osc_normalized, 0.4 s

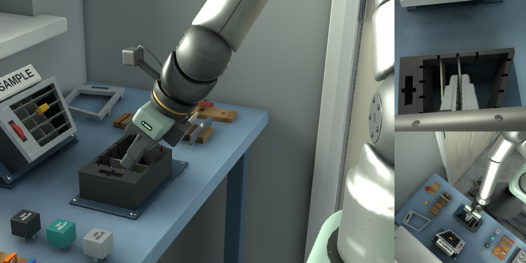R 464 -179 41, 53 0 -85, 0 -100 0, 4. Base. Camera 40 609 487, 34 -85 -41, -93 -38 2

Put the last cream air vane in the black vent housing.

[-0.001, -0.001, 0.063, 0.000, -0.004, 0.000, 0.77, 0.000, 0.000, 0.000]
